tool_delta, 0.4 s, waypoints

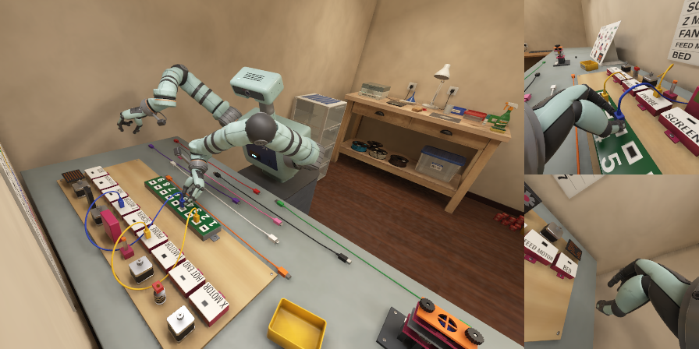R -473 383 869, -37 90 21, -89 -27 -38, 18, tips 12 18 104, 13 61 105, 5 36 62. L -198 503 621, -46 71 -54, -72 6 69, 5, tips 15 -26 105, 13 -49 106, 6 -38 53. Base. Camera 565, 6 51 86, 99 -12 0

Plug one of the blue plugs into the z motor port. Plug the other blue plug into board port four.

R500500500500500500499t500500500i500499500m500500500 L498500503500500498495t499486495i503515494m500500500 B500500500
